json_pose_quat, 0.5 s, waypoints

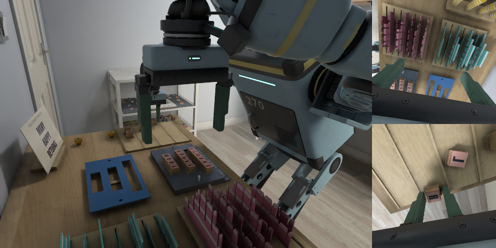R 431 -318 24, -1 -1 -100, 98 -20 -1, 34. L 596 294 255, 0 1 -100, 100 -5 0, 110. Base. Camera 752 587 398, -44 -82 -38, -89 46 3
{"right": {"position": [0.431, -0.318, 0.024], "rotation": [0.002, -0.774, -0.633, 0.007], "gripper": 0.034}, "left": {"position": [0.596, 0.294, 0.255], "rotation": [0.004, -0.725, -0.689, -0.003], "gripper": 0.110}, "base": [0.000, 0.000, 0.000]}

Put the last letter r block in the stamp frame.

{"right": {"position": [0.431, -0.318, 0.032], "rotation": [0.002, -0.774, -0.633, 0.003], "gripper": 0.012}}
